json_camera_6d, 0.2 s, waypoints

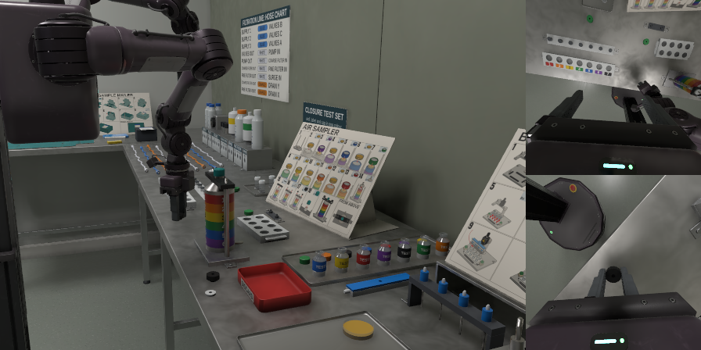R -238 113 1333, 0 97 23, 37 -21 91, 26. L -233 -250 1444, -1 97 23, 43 21 -88, 110. Base. Camera 454, 1 -97 -23
{"right": {"position": [-0.238, 0.113, 1.333], "rotation": [-0.931, -0.086, 0.356, 0.366, -0.211, 0.906], "gripper": 0.026}, "left": {"position": [-0.233, -0.250, 1.444], "rotation": [0.905, -0.090, 0.416, 0.425, 0.207, -0.881], "gripper": 0.110}, "base": [0.000, 0.000, 0.000]}

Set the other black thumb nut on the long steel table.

{"right": {"position": [-0.240, 0.123, 1.337], "rotation": [-0.930, -0.087, 0.357, 0.368, -0.213, 0.905], "gripper": 0.017}, "left": {"position": [-0.233, -0.249, 1.444], "rotation": [0.905, -0.090, 0.416, 0.426, 0.208, -0.881], "gripper": 0.110}, "base": [0.000, 0.000, 0.000]}
